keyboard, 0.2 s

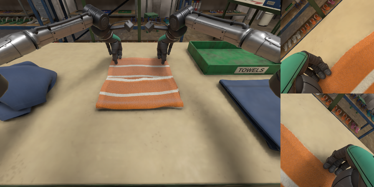R 106 286 547, 0 100 0, -13 0 99, 38, tips 15 20 125, 21 73 126, 4 73 125, -12 74 122, -28 76 109. L -111 284 542, 0 100 0, -13 0 -99, 38, tips 15 -21 124, 21 -73 125, 4 -73 125, -13 -74 122, -28 -76 109. Base. Head 0 24. Camera 304, 0 69 72, 100 0 0

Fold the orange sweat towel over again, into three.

R> f2 w1 L> f3
